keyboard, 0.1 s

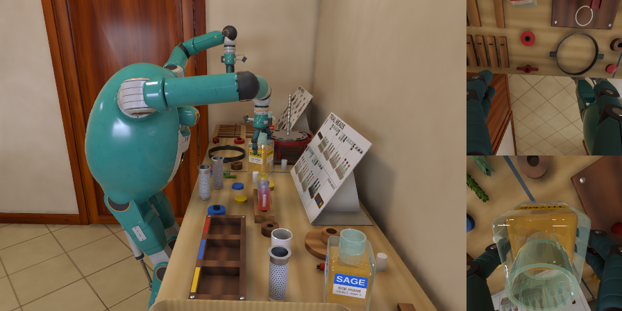R 116 434 1308, 1 100 0, 50 0 87, 82, tips 0 -52 146, 12 48 147, -12 47 147. L -16 215 1662, 0 100 0, -4 0 -100, 126, tips 0 75 145, 12 -74 147, -12 -74 147. Base. Camera 544, 0 34 94, 100 0 0

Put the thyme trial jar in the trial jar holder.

R> r7 x15
